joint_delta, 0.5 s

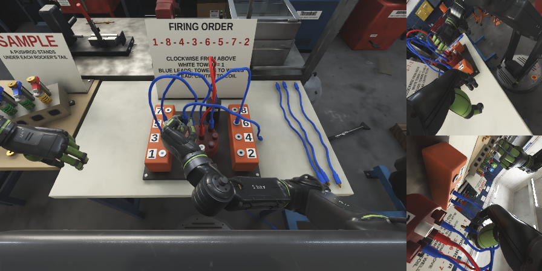R joints 30 14 -79 134 -37 -77 -29, 379 54 1054, 98 -17 -13, 17 98 -1, 8, tips 15 35 124, 23 57 125, 7 58 125, -10 43 56, -22 42 51. L joints 45 102 -60 116 -50 67 93, 276 369 994, 0 -1 -100, -1 100 -1, 41, tips 15 -19 124, 23 -74 125, 7 -75 125, -10 -41 66, -21 -40 59. Torso joints 474. Base. Head 0 57. Camera 91 3 1429, 54 0 -84, 0 -100 0

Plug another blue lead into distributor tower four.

R477513502482502525535492t504544474i496476488m498479487r500500500l501500500 L500500500500500500500499t500500500i500500500m500500500r500500499l499500499 B500500500
